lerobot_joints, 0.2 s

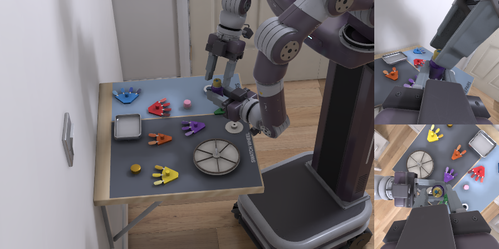R joints -30 8 56 102 1 -10 -1, 386 -4 188, 36 20 -91, 49 -87 0, 46. L joints 3 63 46 81 -76 -85 -10, 388 -9 135, 27 -95 -13, -96 -27 0, 33. Torso joints 826. Base. Camera 990 1103 1244, -30 -65 -70, -90 44 -3
{"right_j1.pos": -29.7, "right_j2.pos": 7.8, "right_j3.pos": 56.1, "right_j4.pos": 101.7, "right_j5.pos": 1.1, "right_j6.pos": -10.3, "right_j7.pos": -0.7, "right_grip.pos": 49, "left_j1.pos": 3.0, "left_j2.pos": 62.5, "left_j3.pos": 46.2, "left_j4.pos": 81.3, "left_j5.pos": -76.1, "left_j6.pos": -84.6, "left_j7.pos": -9.9, "left_grip.pos": 35, "t1.pos": 825.7, "forward.pos": 0.0, "left.pos": 0.0, "turn_left.pos": 0.0}

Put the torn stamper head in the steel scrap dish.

{"right_j1.pos": -29.7, "right_j2.pos": 8.0, "right_j3.pos": 55.9, "right_j4.pos": 101.5, "right_j5.pos": 1.0, "right_j6.pos": -10.0, "right_j7.pos": -0.6, "right_grip.pos": 7, "left_j1.pos": 3.0, "left_j2.pos": 62.5, "left_j3.pos": 46.2, "left_j4.pos": 81.2, "left_j5.pos": -76.1, "left_j6.pos": -84.6, "left_j7.pos": -9.9, "left_grip.pos": 0, "t1.pos": 825.7, "forward.pos": 0.0, "left.pos": 0.0, "turn_left.pos": 0.0}
